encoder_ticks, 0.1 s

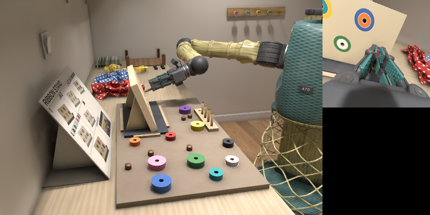R joints 109 88 69 137 -161 -88 91, 634 -548 917, 72 -60 -34, -64 -77 0, 8. Torso joints 457. Base. Camera 1474 235 1262, -70 -61 -37, -65 76 -2
3292,3055,2835,3603,217,1050,3079,8,457,0,0,2048

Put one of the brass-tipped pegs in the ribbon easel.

3291,3054,2833,3596,215,1056,3079,0,457,0,0,2048
